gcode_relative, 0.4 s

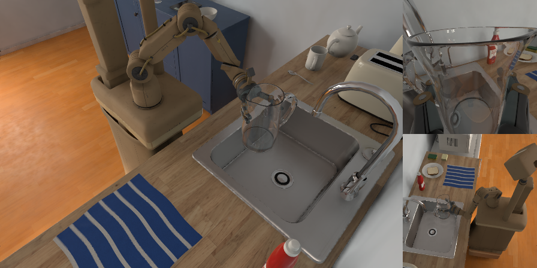R 468 161 193, 93 -35 -14, -36 -93 -4, 96, tips 0 -55 123, 10 54 124, -10 56 124. Camera 742 -354 724, -49 45 -75, 69 72 -1

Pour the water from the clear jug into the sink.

G91 G1 X2.6 Y92.3 Z-4.8 A14.9 B-4.3 C14.9 S80.9
